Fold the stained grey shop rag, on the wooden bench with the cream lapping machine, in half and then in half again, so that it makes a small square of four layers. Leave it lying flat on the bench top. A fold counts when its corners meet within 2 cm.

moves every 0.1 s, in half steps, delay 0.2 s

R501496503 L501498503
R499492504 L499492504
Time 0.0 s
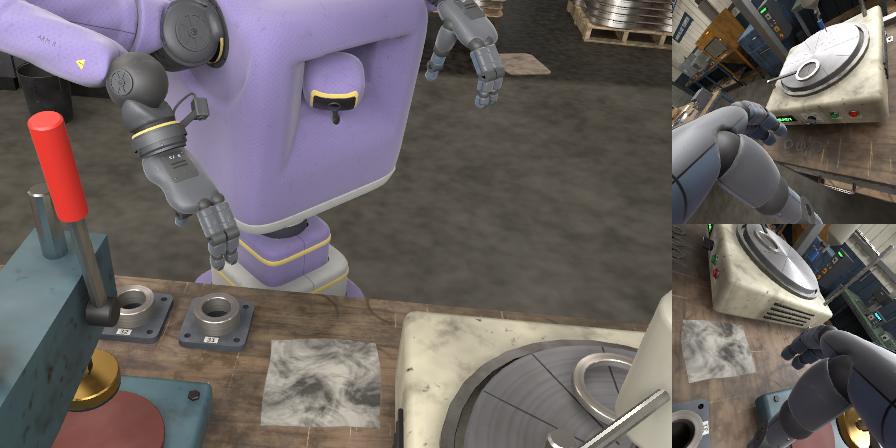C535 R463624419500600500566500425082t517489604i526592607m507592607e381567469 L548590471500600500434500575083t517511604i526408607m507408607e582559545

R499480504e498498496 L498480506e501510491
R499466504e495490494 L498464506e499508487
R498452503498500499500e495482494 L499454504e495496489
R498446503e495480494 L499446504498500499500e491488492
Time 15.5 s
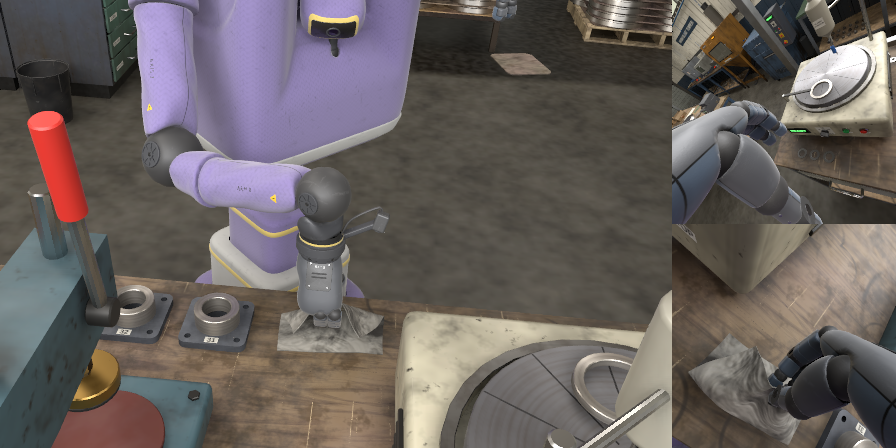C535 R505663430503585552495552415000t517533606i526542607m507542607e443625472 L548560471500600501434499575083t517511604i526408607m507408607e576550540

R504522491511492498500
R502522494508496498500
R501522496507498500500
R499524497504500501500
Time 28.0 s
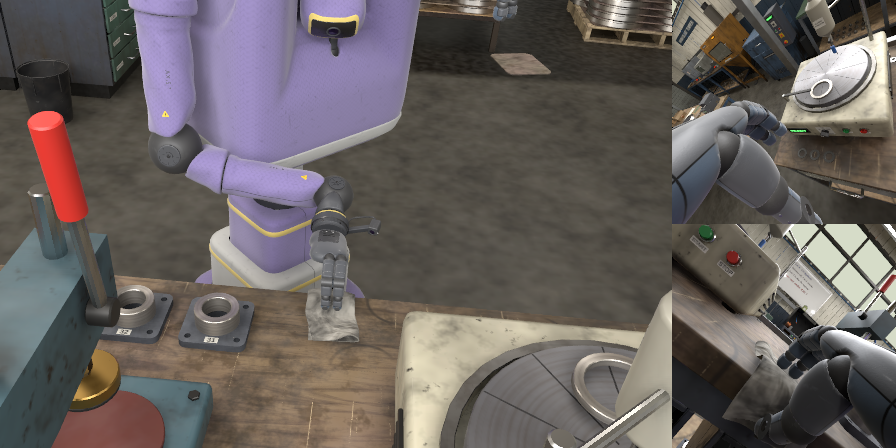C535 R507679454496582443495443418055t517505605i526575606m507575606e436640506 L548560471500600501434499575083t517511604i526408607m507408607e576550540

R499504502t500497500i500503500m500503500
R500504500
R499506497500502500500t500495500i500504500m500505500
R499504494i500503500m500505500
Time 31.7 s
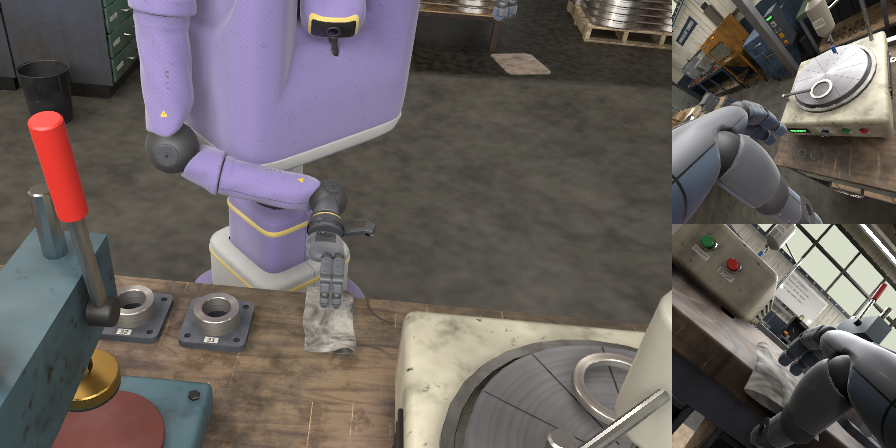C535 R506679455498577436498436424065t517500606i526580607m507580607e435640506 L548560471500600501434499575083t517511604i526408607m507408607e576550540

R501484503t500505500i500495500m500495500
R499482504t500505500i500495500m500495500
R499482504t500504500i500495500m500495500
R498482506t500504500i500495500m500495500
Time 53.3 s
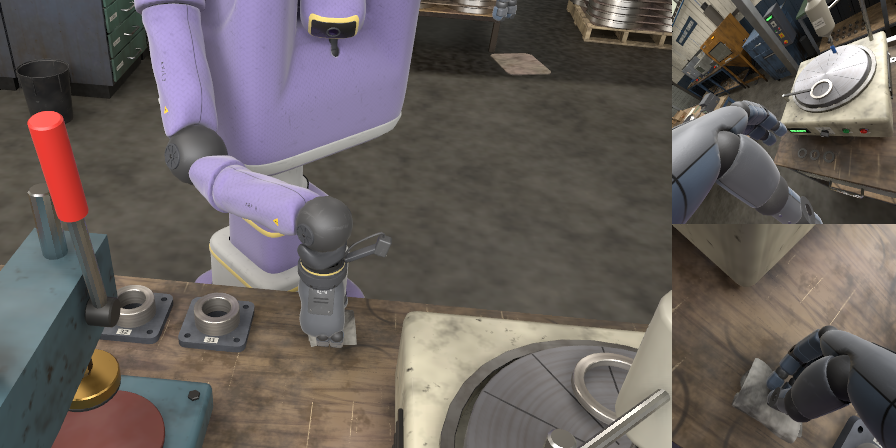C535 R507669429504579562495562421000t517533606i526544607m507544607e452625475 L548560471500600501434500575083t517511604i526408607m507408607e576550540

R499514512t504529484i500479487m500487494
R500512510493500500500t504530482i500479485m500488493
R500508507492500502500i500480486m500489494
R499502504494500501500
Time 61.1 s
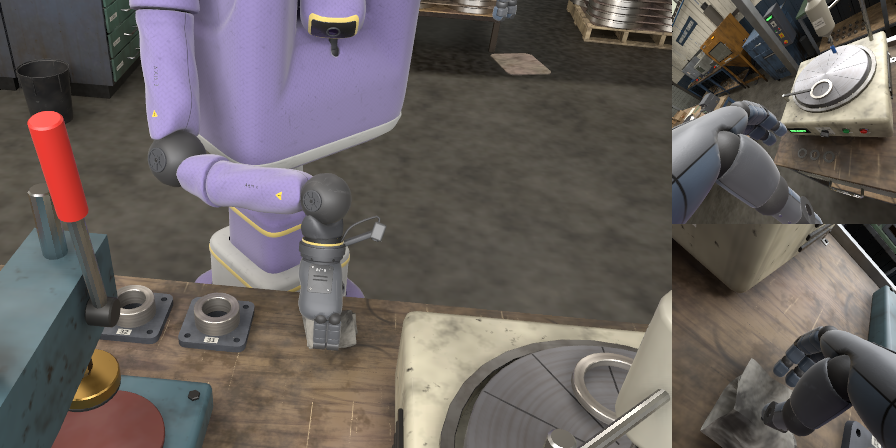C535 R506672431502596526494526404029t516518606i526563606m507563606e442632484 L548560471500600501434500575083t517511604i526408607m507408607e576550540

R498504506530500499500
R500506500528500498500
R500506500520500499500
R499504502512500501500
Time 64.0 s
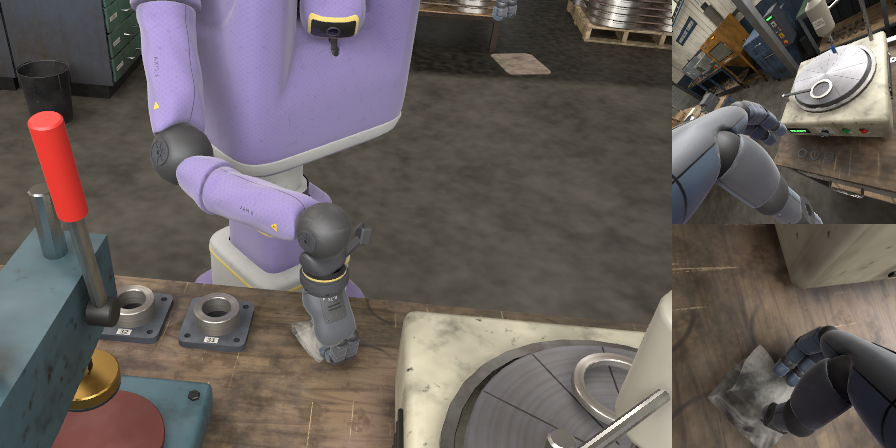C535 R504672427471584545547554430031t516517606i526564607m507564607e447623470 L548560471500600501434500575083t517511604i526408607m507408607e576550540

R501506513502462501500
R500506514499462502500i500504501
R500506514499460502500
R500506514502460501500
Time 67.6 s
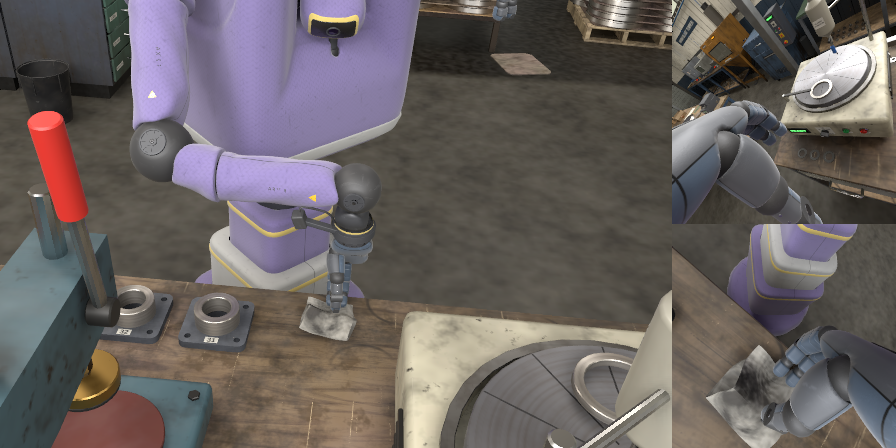C535 R508672447496584446505554584031t516517606i526563606m507563606e442618464 L548560471500600501434499575083t517511604i526408607m507408607e576550540

R500506522498500499500
R499506512
hold
hold
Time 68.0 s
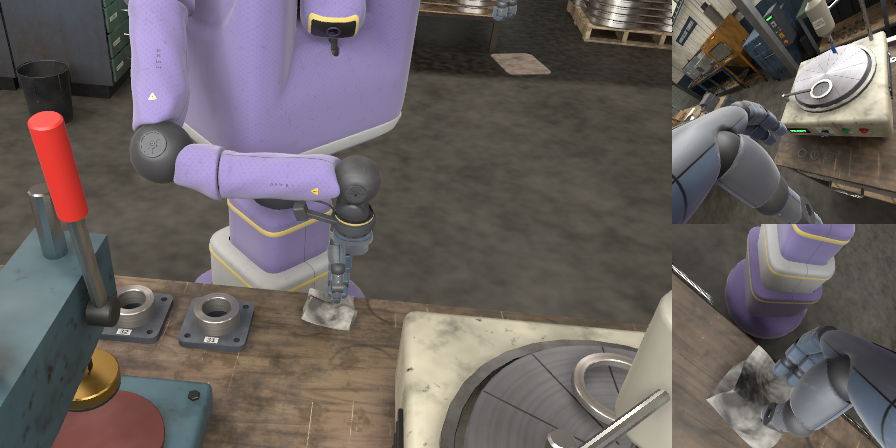C535 R509672451497584446506554584031t516517606i526563606m507563606e441619465 L548560471500600501434500575083t517511604i526408607m507408607e576550540

R498496503m500505501
R498484503
R497472501i500503501m500503501
R498464499500506500500t500499500m500499500
R502464497501532498500i500498499m500498499
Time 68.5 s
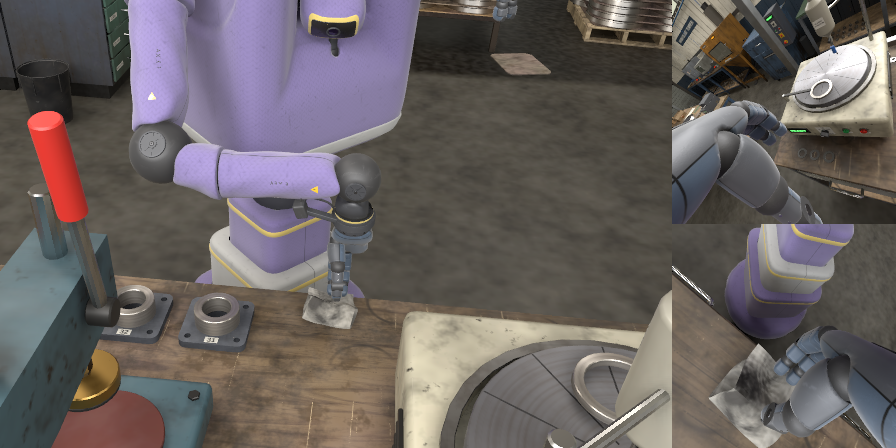C535 R508671452496584446505554584034t516517606i526567607m507567607e441619465 L548560471500600501434499575083t517511604i526408607m507408607e576550540

R505468493503560499500t500496500i500500499m500500499
R505478493503574499500i500500499m500500499
R503484492502576497500t501495500i500503500m500503500
R501490491503576495500
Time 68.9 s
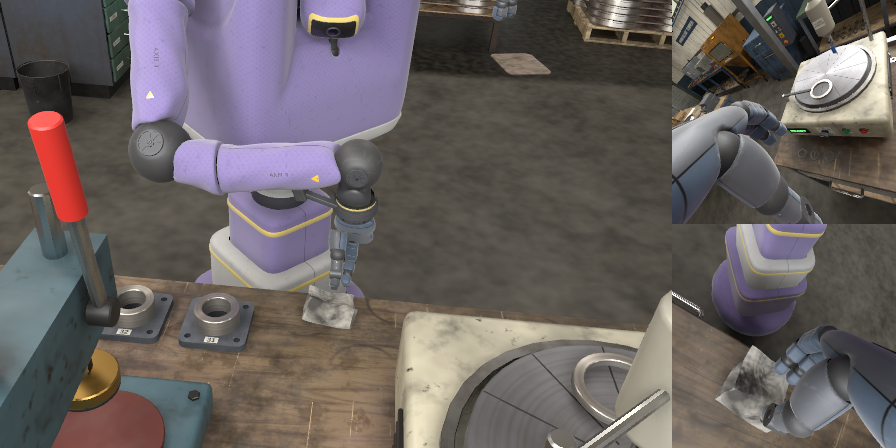C535 R508664450485585449525553581035t516516606i526566607m507566607e442618464 L548560471500600501434500575083t517511604i526408607m507408607e576549540

R501492491505576493500t500495500i500505500m500505500
R501494491505574493500
R500492493502574494500t500495500i500505500m500505500
R500494493502576494500
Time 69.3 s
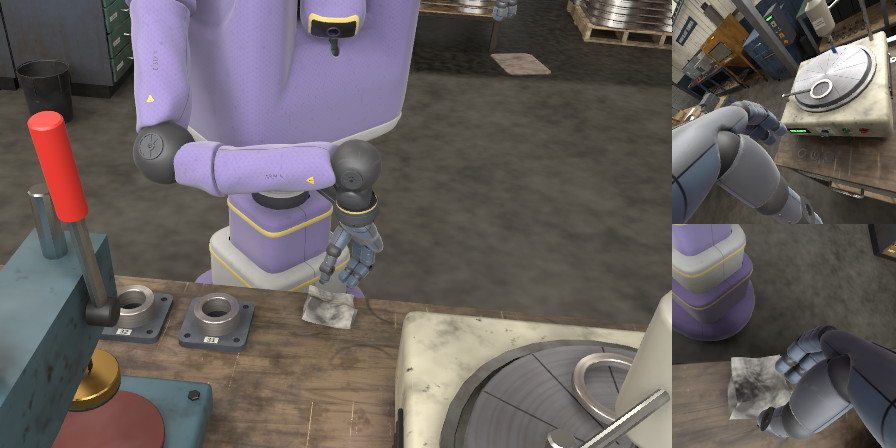C535 R508662448462587468567550555043t517511606i526570607m507570607e442620466 L548560471500600501434499575083t517511604i526408607m507408607e576549540

R500494493503576492500t500495500i500505500m500505500
R499496494501576491500
R499498494498574492500t500494500i500505500m500505500e494522530
R498498496495574489500
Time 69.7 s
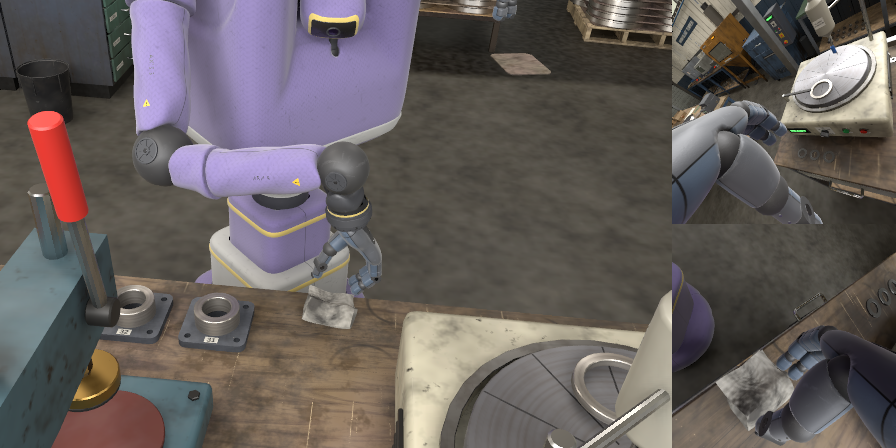C535 R508661447455589494589545510053t517506606i526575607m507575607e440624470 L548560471500600501434499575083t517511604i526408607m507408607e576550540

R497498498494574488500t500494500i500505500m500505500
R495500497492574490500i500504500m500504500
R497500498491574489500t500495500i500506500m500506500
R497502498492574487500
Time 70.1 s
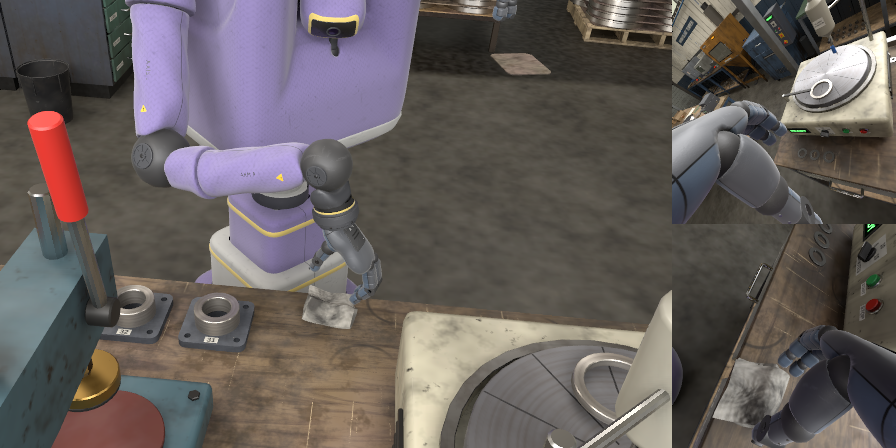C535 R508661446466593515583537458064t517500606i526580607m507580607e438629477 L548560471500600501434499575083t517511604i526408607m507408607e576549540

R496502499492574487500t500495499i500506500m500506500
R496506499488574492500
R498510503485574494500t500494498i500506500m500506500e519516540
R498514503483574496500e512508521
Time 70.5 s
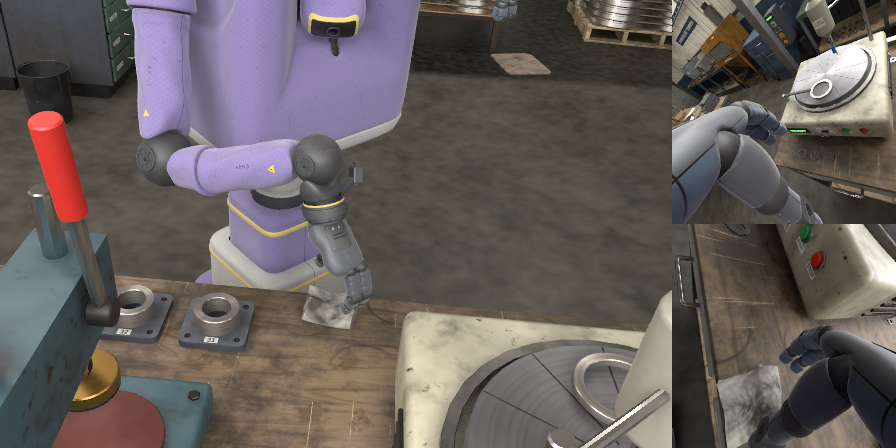C535 R508662445485596523550527418075t516495606i526586607m507586607e437634487 L548560471500600501434499575083t517511604i526408607m507408607e576549540

R498516503485568497500e511502505
R499510502489542498500e508500498
R501502503
R499498502499502502500
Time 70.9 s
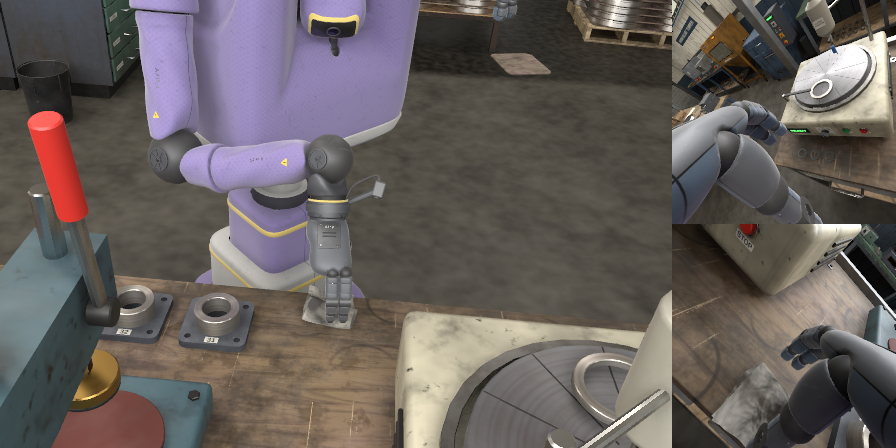C535 R508666445500599516500516401082t516490604i526591607m507591607e440636492 L548560471500600501434499575083t517511604i526408607m507408607e576550540

hold
hold
hold
hold
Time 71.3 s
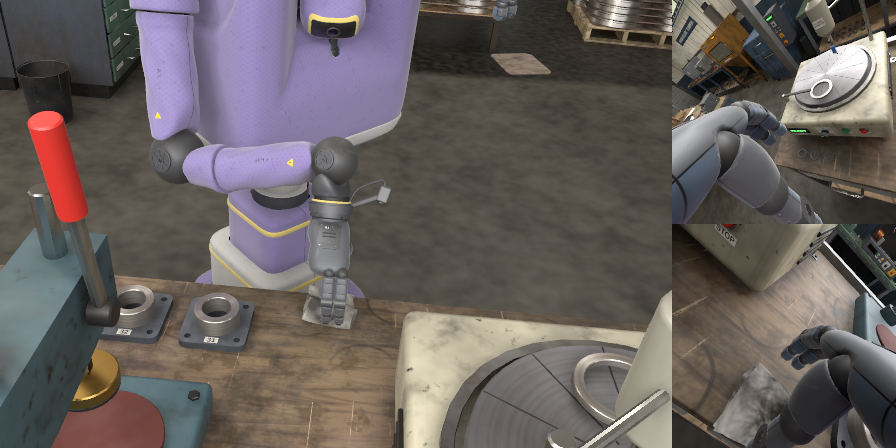C535 R508666445501599514493514401082t516489604i526591607m507591607e440636492 L548560471500600501434499575083t517511604i526408607m507408607e576550540

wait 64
R498500503
R495512507
R492524509
R489528512
R492524512
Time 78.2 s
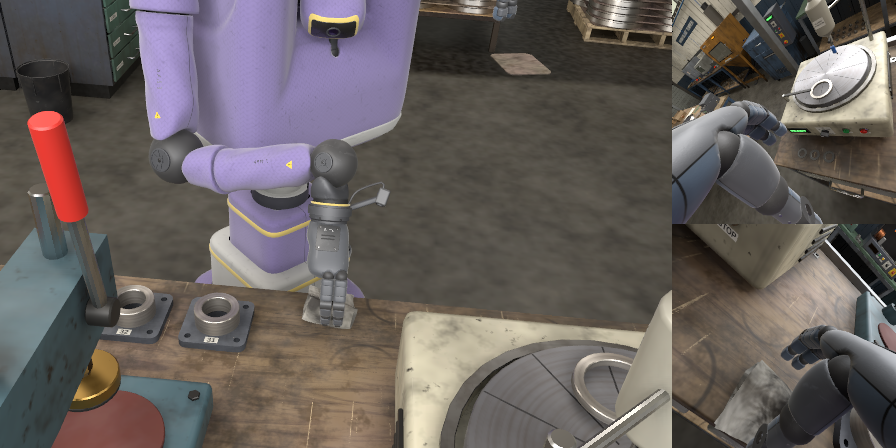C535 R507668446500599514494514401082t516489604i526591607m507591607e440636493 L548560471500600501434499575083t517511604i526408607m507408607e576550540

R495514514
R499504516
R500500517
R502498518
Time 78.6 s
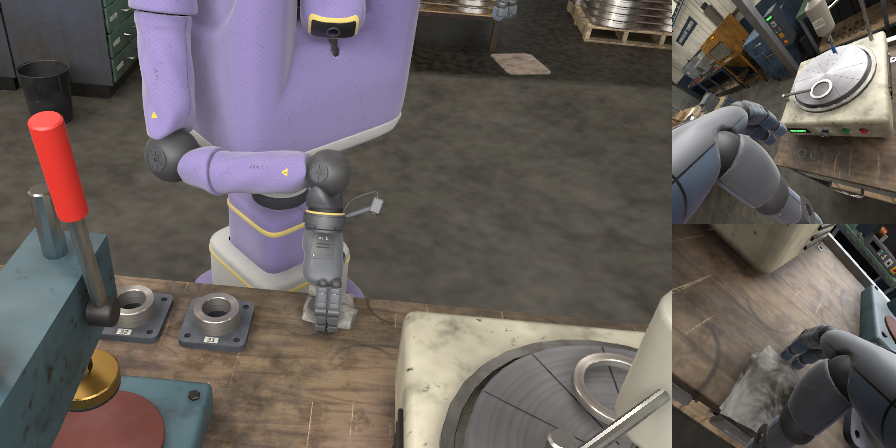C535 R506673448501599514494514401082t516489604i526591607m507591607e437637495 L548560471500600501434499575083t517511604i526408607m507408607e576550540

R501498520
R499498519
R499496519
R500496517
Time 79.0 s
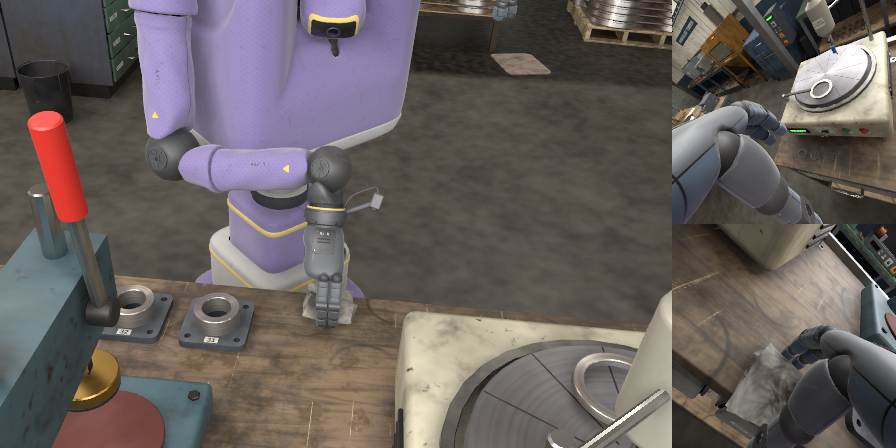C535 R506673452501599514494514401082t516489604i526591607m507591607e437638497 L548560471500600501434499575083t517511604i526408607m507408607e576550540

R502498511
hold
R498492499498500499500
R498486496496500499500
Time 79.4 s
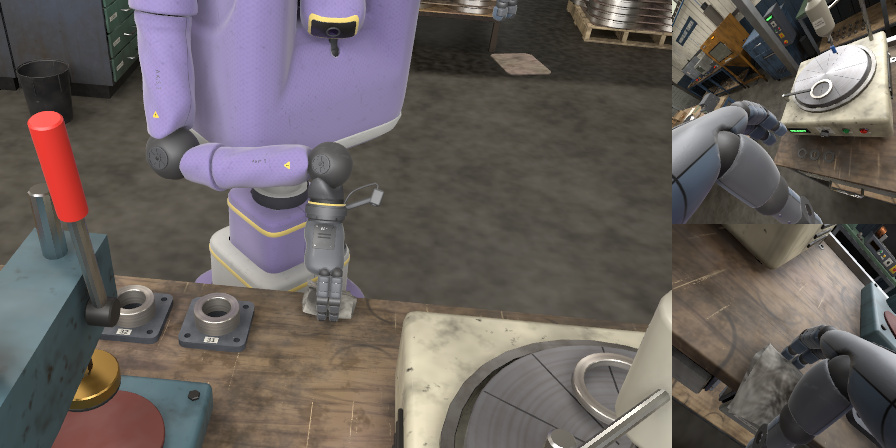C535 R506673454500599514494514401082t516489604i526592607m507592607e437638499 L548560471500600501434499575083t517511604i526408607m507408607e576550540

R499480502484500501500
R500478510472500502500t500501501i500499500m500499500
R500486514466502503500
R501494513466500503500t500502501i500498500m500498500
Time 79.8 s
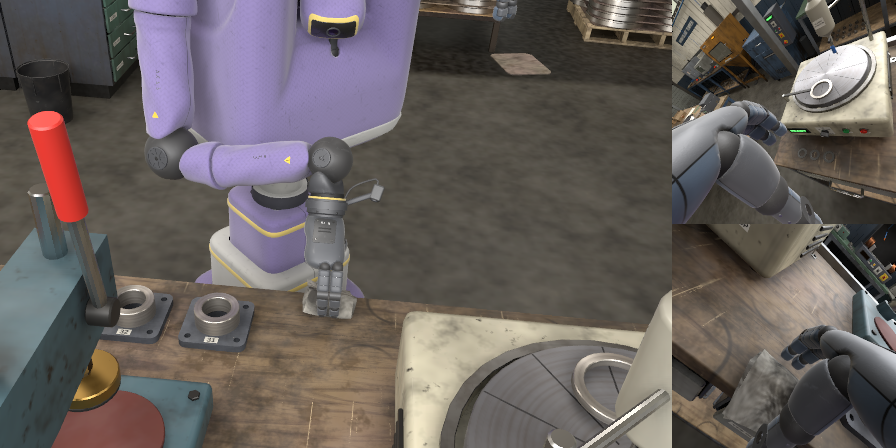C535 R506670454500600505494505400082t516489604i526591607m507591607e436638499 L548560471500600501434499575083t517511604i526408607m507408607e576550540

R501500513467500502500
R500504514467500502500i500501500m500501500e491500506
R500506514466500503500t500505501i500497500m500499500
R501506513466500503500t500503501i500496500m500496500
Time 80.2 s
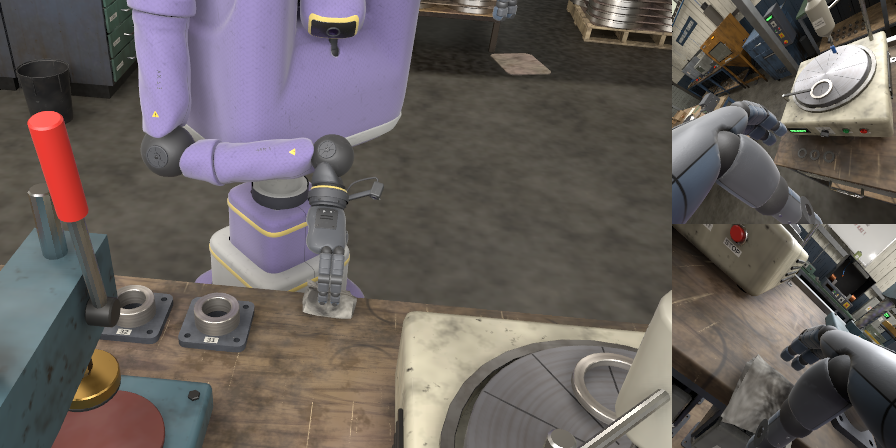C535 R506670456499598480493480402082t516491605i526590607m507590607e434639502 L548560471500600501434499575083t517511604i526408607m507408607e576550540

R501506516467500502500t500509502i500493501
R501506516467500502500t500502500i500496500m500496500
R500508514467500502500t500506501i500497500m500499500
R500508514467500502500t500513501i500491500m500496500
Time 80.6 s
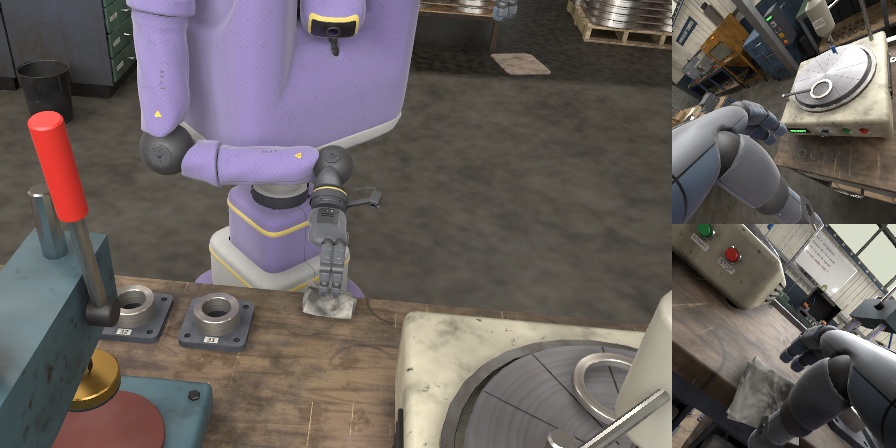C535 R507671458497590456494456411074t517497606i526586607m507586607e433639504 L548560471500600501434499575083t517511604i526408607m507408607e576550540

R500510514466500503500t500502500i500497500m500499500
R500508514469500503500t500512500i500489500m500495500
R500504510480500501500t500497499i500497500m500499500
Rt500508500i500491500m500495500
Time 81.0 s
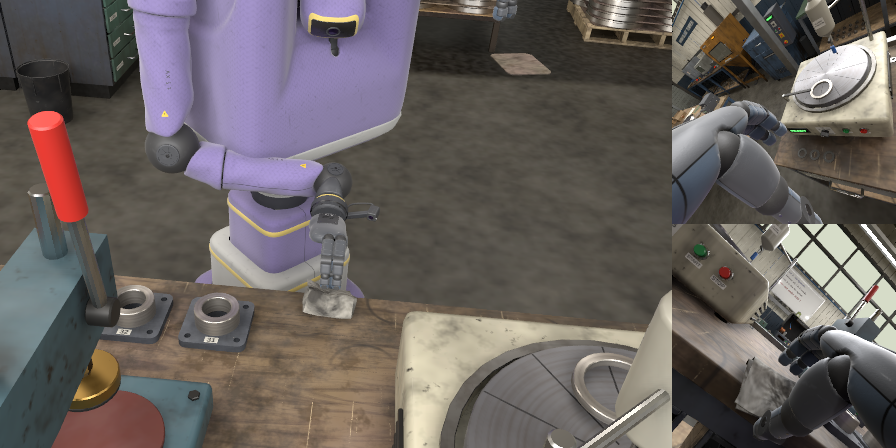C535 R507674460495575434495434425062t517504607i526582607m507582607e435640506 L548560471500600501434499575083t517511604i526408607m507408607e576550540

Rt500491499i500503500m500503500
hold
hold
hold
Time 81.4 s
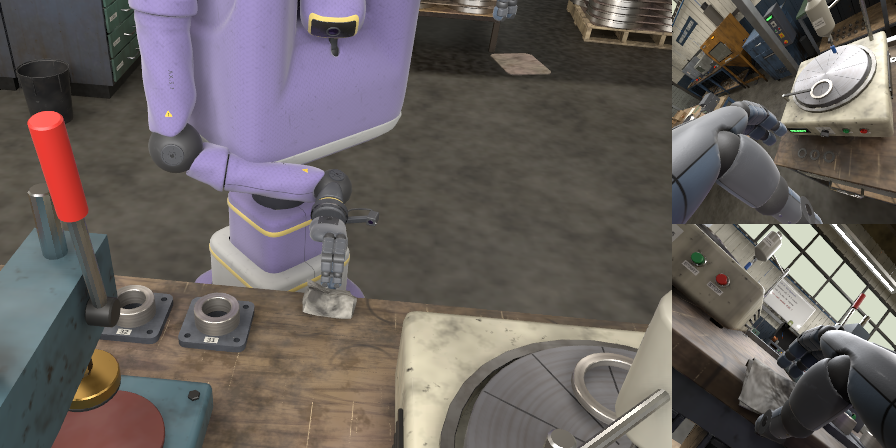C535 R507674460495571430495430429058t517505607i526578607m507578607e436640507 L548560471500600501434499575083t517511604i526408607m507408607e576550540

hold
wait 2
R494506491497500501500t500501500i500499500
R491514482493500500500t500505501i500496500m500498500
R491510474493500500500t500502500i500499500m500500499
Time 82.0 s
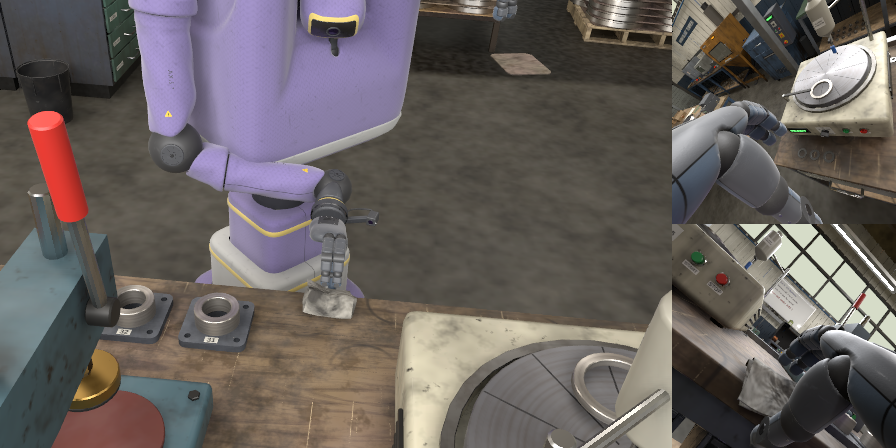C535 R507674460495572430495430429067t517499606i526582607m507582607e436640507 L548560471500600501434499575083t517511604i526408607m507408607e576550540

R491502474494500501500t500508501i500494500m500497500
R494494484t500501500i500498500m500499500
R498488499500500500500t500511500i500490499m500495500
R499484504503500499500t500500499i500497500m500499500
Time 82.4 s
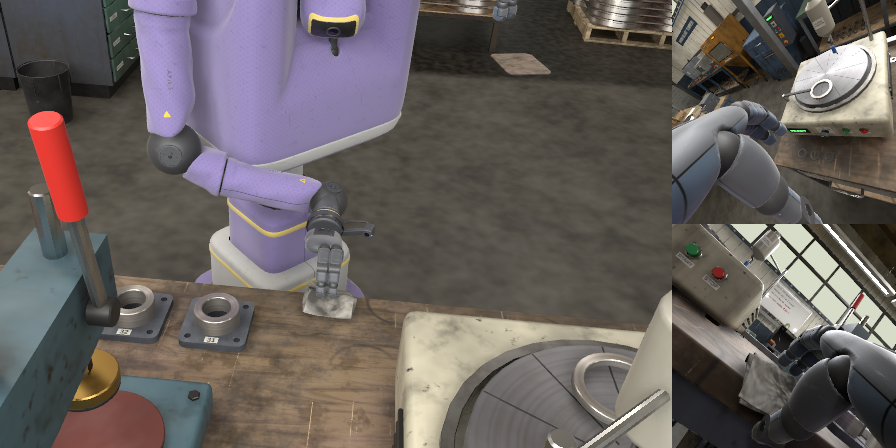C535 R505676455495568427496427432062t517502606i526580607m507580607e436640505 L548560471500600501434499575083t517511604i526408607m507408607e576550540

R499484504t500502500i500496500m500498500
R499486504t500502500i500496500m500498500
R499486504501500498500t500504500i500494500m500497500
R499484504503500499500t500505499i500494499
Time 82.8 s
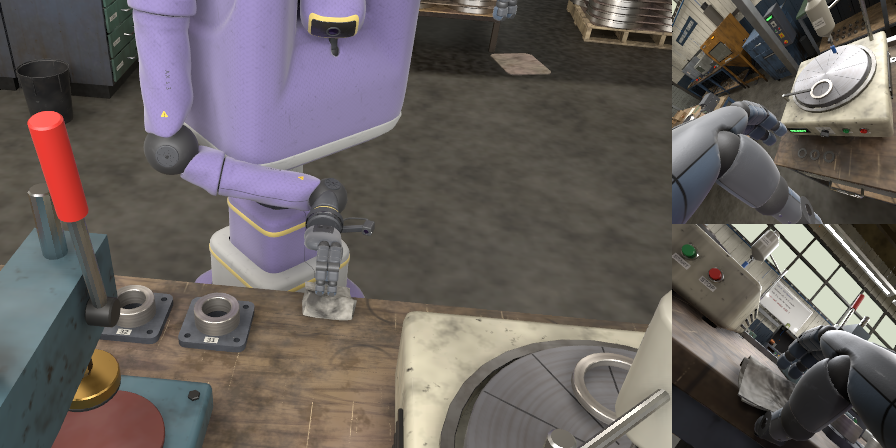C535 R505674455495569428496428431054t517506606i526575607m507575607e434640505 L548560471500600501434499575083t517511604i526408607m507408607e576550540

R499484504t500501499i500495500m500495500
R499488504t500502500i500496500m500496500
R499492504t500504500i500495500m500495500
R499496504503500499500i500496500m500496500
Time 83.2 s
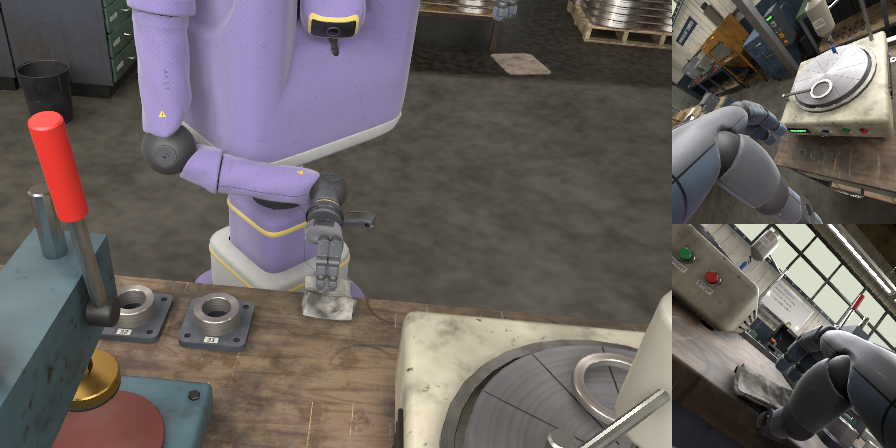C535 R505671456495570429495429430045t517510606i526570607m507570607e434640505 L548560471500600501434499575083t517511604i526408607m507408607e576550540

R500500507t500504500i500495500m500495500
R500502507t500504500i500495500m500495500
R501502506t500504500i500495500m500495500
R499502504503500499500t500504500i500496500m500496500
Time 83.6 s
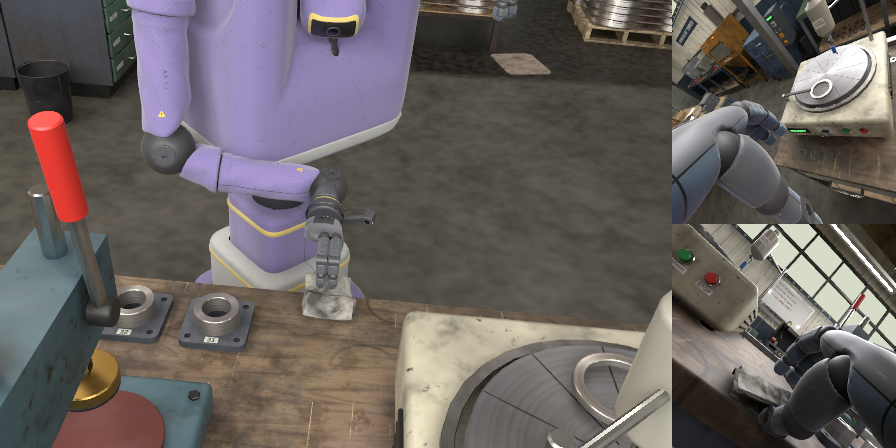C535 R505671456495571430495430429036t517514606i526565607m507565607e433640505 L548560471500600501434499575083t517511604i526408607m507408607e576550540

R499502504t500505500i500495500m500495500
R499502504t500505500i500496500m500496500
R501502506502500501500t500505500i500495500m500495500
R500502507t500505500i500496500m500496500
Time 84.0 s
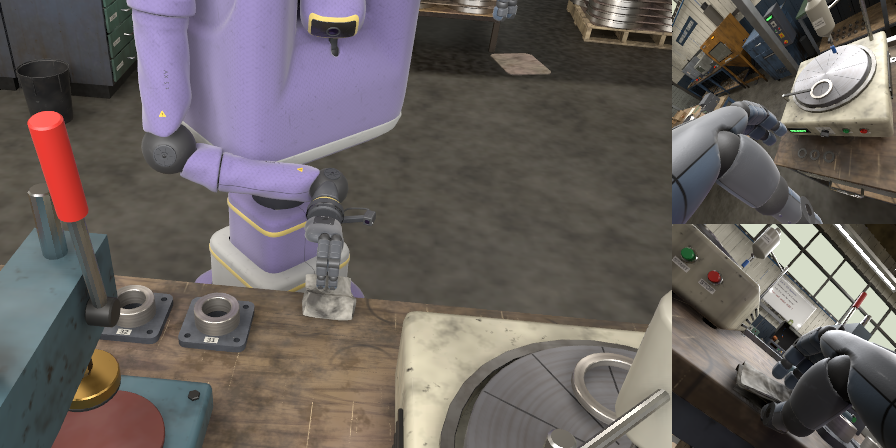C535 R505672457495572431495431428026t517518606i526559607m507559607e433640506 L548560471500600501434499575083t517511604i526408607m507408607e576550540

R498502506503500499500t500505500i500495500m500495500
R499502504t500505500i500496500m500496500e502498494
R499500504t500505500i500495500m500495500
R499500504500500500500t500506500i500495500m500495500
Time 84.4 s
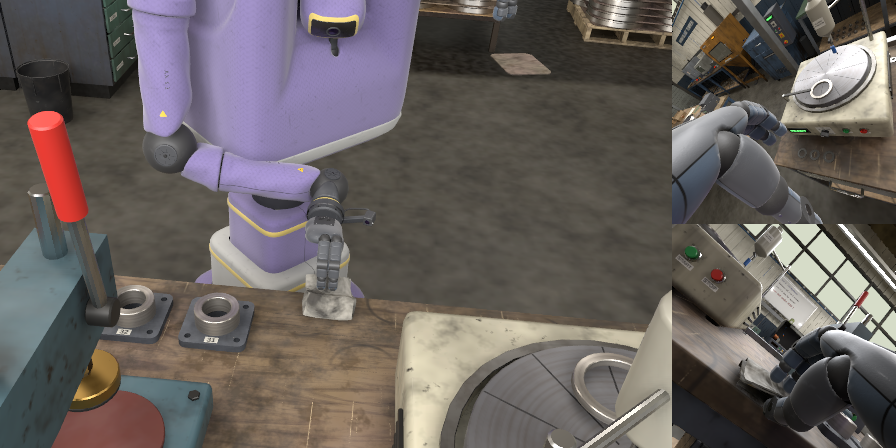C535 R505673458495573432495432427015t517524606i526554607m507554607e434640506 L548560471500600501434499575083t517511604i526408607m507408607e576550540

R498502506503500499500t500506500i500495500m500495500
R499500504t500506500i500495500m500495500
R500496500t500506500i500495500m500495500
R500482490510504500500t500507500i500494500m500494500
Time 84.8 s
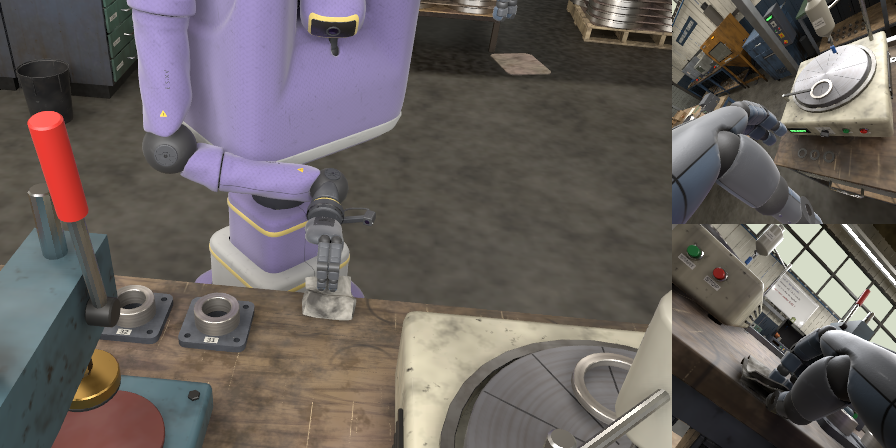C535 R505674459496574433495433426003t517530606i526548607m507548607e434640506 L548560471500600501434499575083t517511604i526408607m507408607e576550540

R498468479521508498500t500508499i500494499m500494499
R498462472528508498500t501512496i500493497m500495498
R496466471531504497500t503526489i500484490m500490494
R496468471532502496500t504537480i500477484m500485491
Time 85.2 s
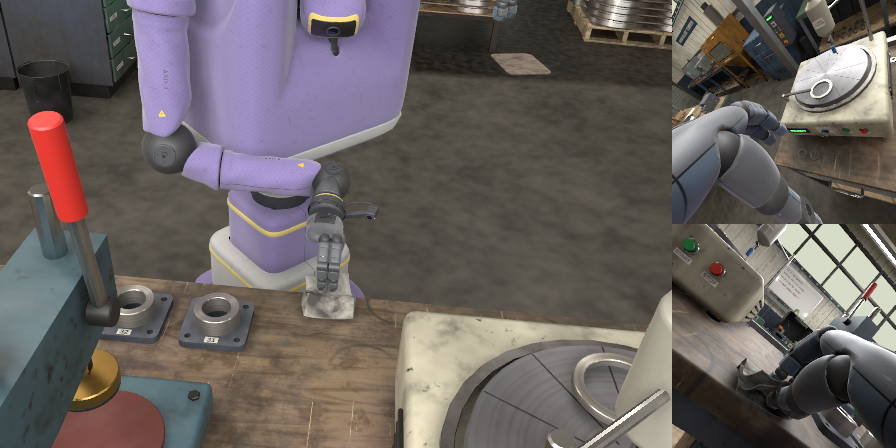C535 R505671456494579439492439421000t517531607i526545608m507545608e433639505 L548560471500600501434499575083t517511604i526408607m507408607e576550540

R498472472529502496500t505538479i500476483
R498482482518500498500i500476484m500485492
hold
R498496503
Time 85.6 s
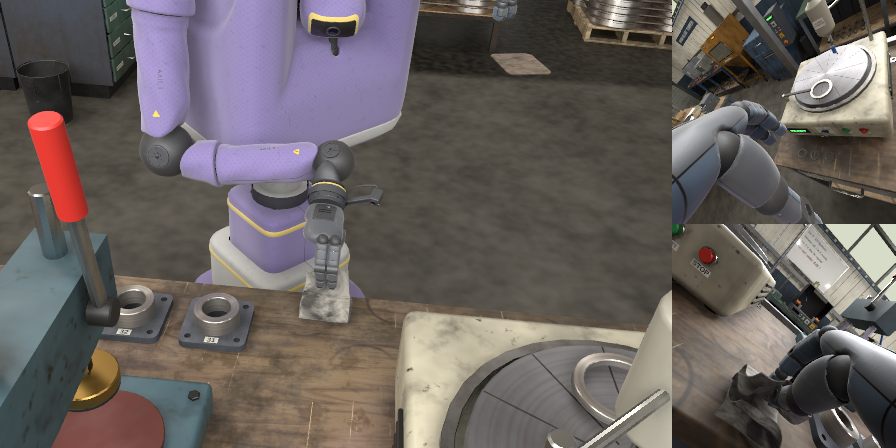C535 R504665450495592460489460409000t516533607i526544607m507544607e434639502 L548560471500600501434499575083t517511604i526408607m507408607e576549540

hold
hold
R499494484511500498500
R497488469522500496500
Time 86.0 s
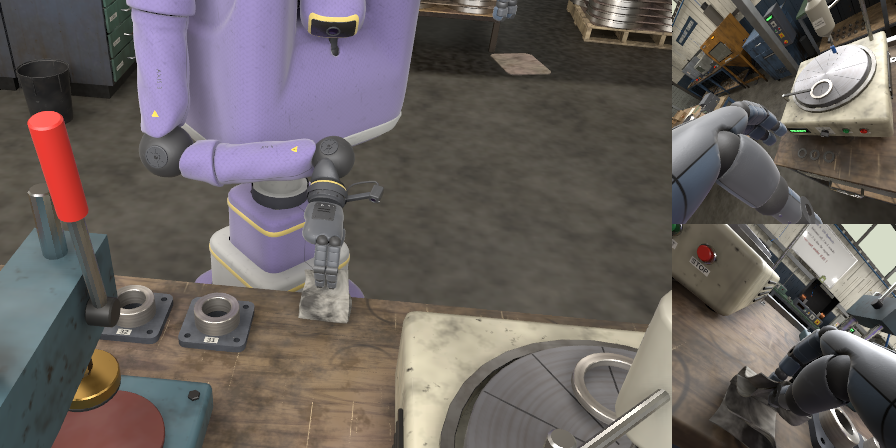C535 R504664450495593463489462408000t516533607i526544607m507544607e433639501 L548560471500600501434499575083t517511604i526408607m507408607e576549540

R498486464525500495500
R497490466524500497500e510492468
R495496465526500498500
R496500463527500497500
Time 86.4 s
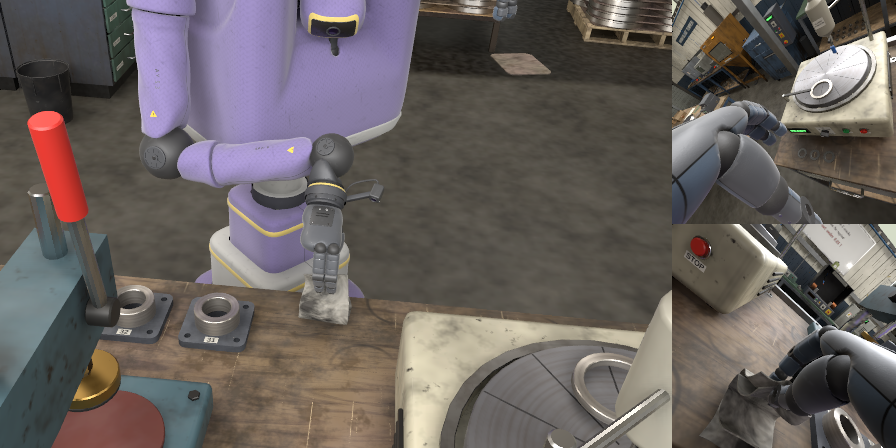C535 R504662444497597475489475404000t516533607i526544607m507544607e435638498 L548560471500600501434499575083t517511604i526408607m507408607e576549540

R497504466525500495500
R498506467524500497500
R497512469521500498500
R497514473519500496500
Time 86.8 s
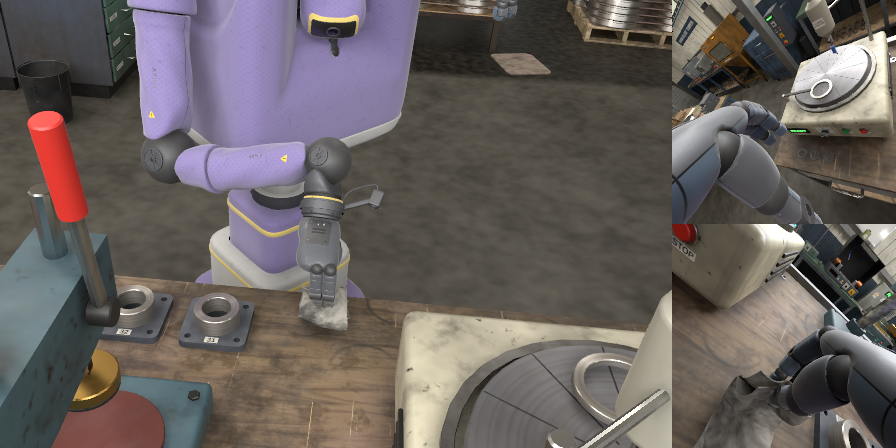C535 R503663437500600495488495401000t516533607i526544607m507544607e437636492 L548560471500600501434499575083t517511604i526408607m507408607e576550540

R497508486511500498500
R499502497
R501498503500500500500
hold
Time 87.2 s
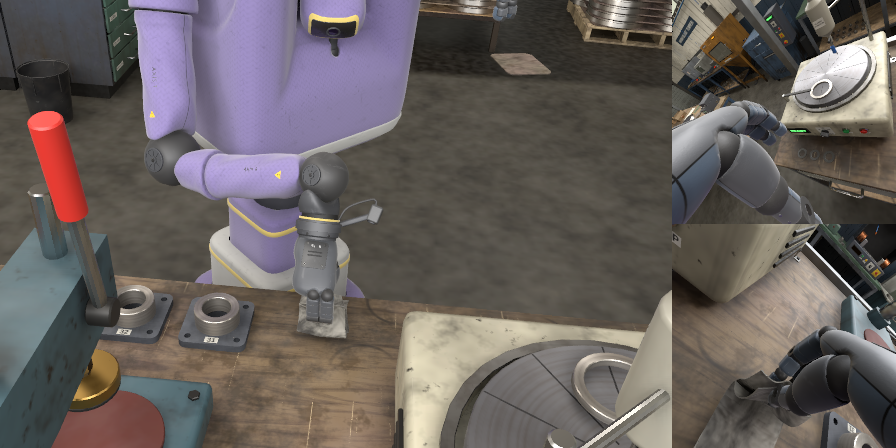C535 R503666431501600508488508401000t516533607i526544607m507544607e439634488 L548560471500600501434499575083t517511604i526408607m507408607e576550540

hold
hold
R500488510486500503500
R501480520473500503500
R501484527468500504500
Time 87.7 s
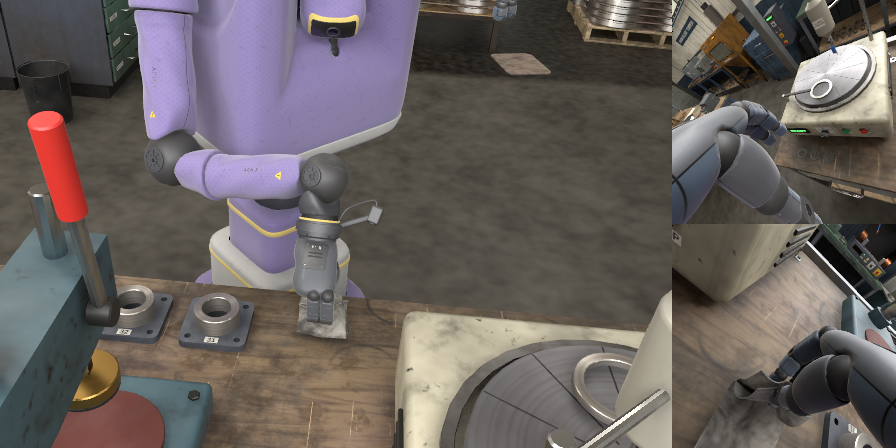C535 R503666431501600507488507401000t516533607i526544607m507544607e440634488 L548560471500600501434499575083t517511604i526408607m507408607e576550540

R501492527466500503500
R502498528466500503500
R502500526468500504500
R502500518479500502500
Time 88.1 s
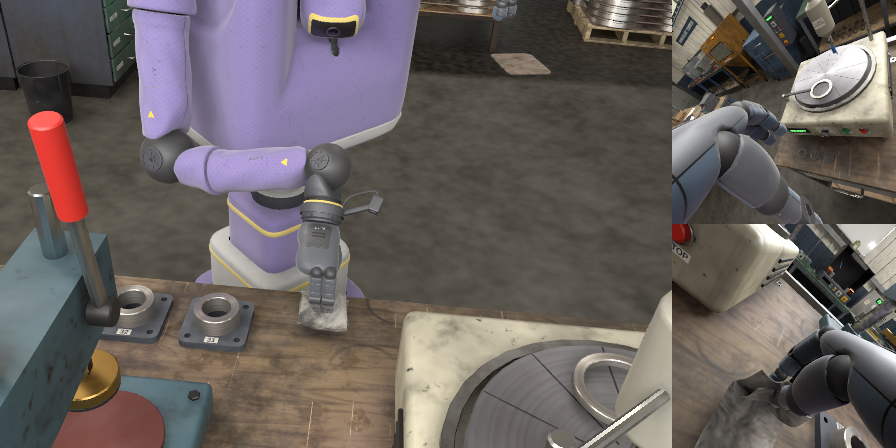C535 R503663436498599483488483402000t516533607i526544607m507544607e436636492 L548560471500600501434499575083t517511604i526408607m507408607e576550540

hold
hold
hold
R501502513486500503500
